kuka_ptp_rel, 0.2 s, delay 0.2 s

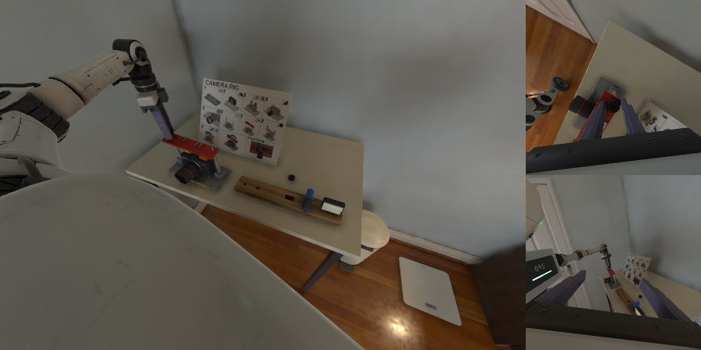R joints 32 40 1 101 -54 85 -29, 434 -165 1195, 2 100 -7, 94 -4 -34, 128. L joints 41 83 -30 63 -99 96 118, 362 685 969, 1 0 -100, 62 79 1, 35. Torso joints 394. Base. Head 38 48. Camera 132 49 1362, 53 41 -74, 62 -79 0

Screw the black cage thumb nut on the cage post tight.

L: PTP_REL {A1 0.03, A2 0.01, A3 -0.03, A4 0.00, A5 -0.01, A6 -0.03, A7 -1.32}
L: GRIP(0.2)
